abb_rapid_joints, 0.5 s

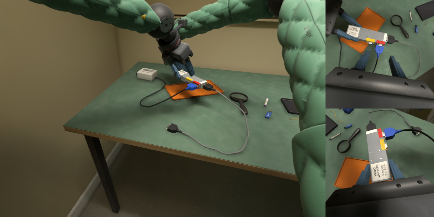R joints -55 145 36 79 133 -112 9, 775 -417 913, -68 -17 -71, -24 97 0, 50. L joints 126 3 -110 98 -61 36 9, 653 -352 992, 14 -56 -81, -97 -23 -1, 56. Torso joints 447. Camera 144 -40 1223, 75 -33 -57, -40 -92 0
T_ROB_R: MoveAbsJ [-55.0,144.9,36.3,78.8,133.0,-112.4,9.4], vmax, fine, tool0;
T_ROB_R: g_MoveTo 49.6;
T_ROB_L: MoveAbsJ [126.3,3.4,-109.9,97.8,-60.7,35.9,8.9], vmax, fine, tool0;
T_ROB_L: g_MoveTo 55.7;
Set_torso [446.6];

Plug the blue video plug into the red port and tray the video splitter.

T_ROB_R: MoveAbsJ [-56.0,145.7,36.5,77.9,130.3,-113.0,4.9], vmax, fine, tool0;
T_ROB_R: g_MoveTo 39.6;
T_ROB_L: MoveAbsJ [127.1,5.0,-108.8,98.4,-59.4,37.6,8.1], vmax, fine, tool0;
